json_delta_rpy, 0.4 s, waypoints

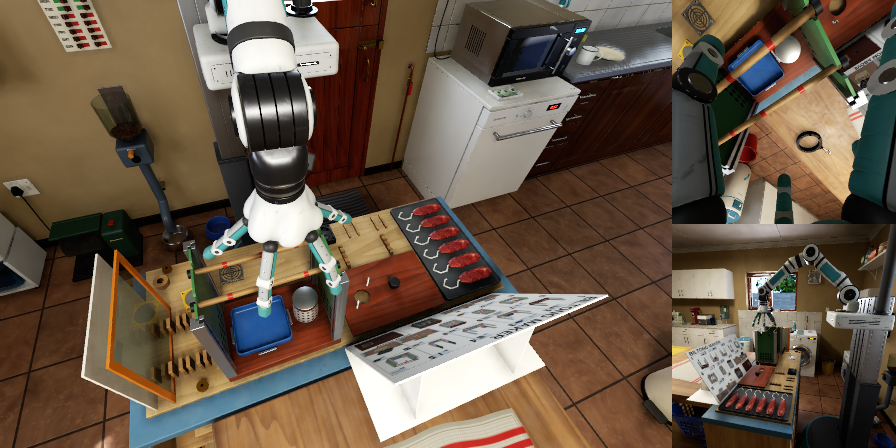R 649 -52 333, 0 -2 -100, 100 0 0, 158, tips 0 -90 147, 113 -37 129, 53 73 147, -52 73 147, -111 -36 131. Base. Camera 940 -98 757, -60 25 -76, 35 94 4

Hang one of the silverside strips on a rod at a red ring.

{"arm": {"position": {"x": -14.0, "y": 29.2, "z": -0.7}, "rotation": {"roll": 0.3, "pitch": -0.4, "yaw": -4.0}, "grip": 0.88, "thumb": {"thumb_x": 0.0, "thumb_y": 15.0, "thumb_z": -0.1}, "index": {"index_x": 0.1, "index_y": 0.1, "index_z": 0.3}, "middle": {"middle_x": -7.3, "middle_y": -9.6, "middle_z": -0.3}, "ring": {"ring_x": 6.5, "ring_y": -10.1, "ring_z": -0.3}, "little": {"little_x": -1.6, "little_y": -0.2, "little_z": -1.5}}}
